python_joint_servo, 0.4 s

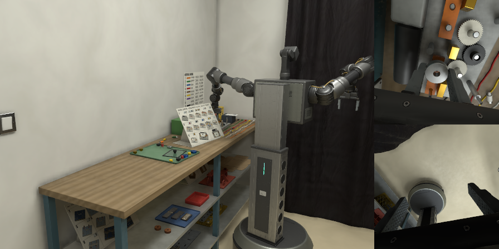R joints 124 28 -123 90 -74 29 148, 569 -274 256, 0 0 -100, 0 -100 0, 110. L joints -6 108 -38 87 -46 20 -73, 273 739 73, 0 0 -100, 30 -95 0, 39. Torso joints 761. Base. Camera -1934 -895 612, 73 65 -20, 66 -75 0
right.servo_j([2.158, 0.481, -2.154, 1.576, -1.283, 0.512, 2.587])
right.gripper.move(0.110)
left.servo_j([-0.108, 1.889, -0.659, 1.516, -0.811, 0.353, -1.275])
left.gripper.move(0.039)
torso.move(0.761)
base.move(0.000, 0.000, 0.000)

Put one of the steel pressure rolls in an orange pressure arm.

right.servo_j([2.158, 0.482, -2.155, 1.576, -1.283, 0.512, 2.586])
left.servo_j([-0.112, 1.878, -0.658, 1.515, -0.807, 0.343, -1.276])
left.gripper.move(0.001)
